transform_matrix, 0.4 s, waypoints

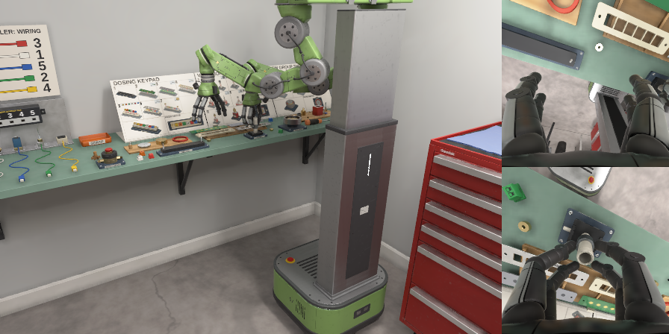R 389 195 911, 0 -1 -100, -44 90 0, 24, tips 18 -20 147, 18 20 147, -18 17 146, -18 -18 146. L 356 429 987, -1 0 -100, 29 -96 0, 126, tips 18 74 147, 18 -74 147, -18 -74 147, -18 74 147. Base. Camera -1139 1103 1407, 80 -47 -38, -51 -86 -1
right matrix: -0.900 -0.436 -0.003 0.389 -0.436 0.900 -0.006 0.195 0.005 -0.004 -1.000 0.911; gripper: 0.024; thumb: 0.018 -0.020 0.147; index: 0.018 0.020 0.147; middle: -0.018 0.017 0.146; ring: -0.018 -0.018 0.146
left matrix: 0.956 0.292 -0.006 0.356 0.292 -0.956 0.000 0.429 -0.005 -0.002 -1.000 0.987; gripper: 0.126; thumb: 0.018 0.074 0.147; index: 0.018 -0.074 0.147; middle: -0.018 -0.074 0.147; ring: -0.018 0.074 0.147
base: 0.000 0.000 0.000

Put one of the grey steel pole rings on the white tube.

right matrix: -0.903 -0.430 0.000 0.389 -0.430 0.903 -0.003 0.194 0.001 -0.003 -1.000 0.891; gripper: 0.021; thumb: 0.018 -0.019 0.147; index: 0.018 0.019 0.147; ring: -0.018 -0.017 0.146
left matrix: 0.956 0.292 -0.006 0.356 0.292 -0.956 0.002 0.429 -0.005 -0.003 -1.000 0.987
base: 0.000 0.001 0.000
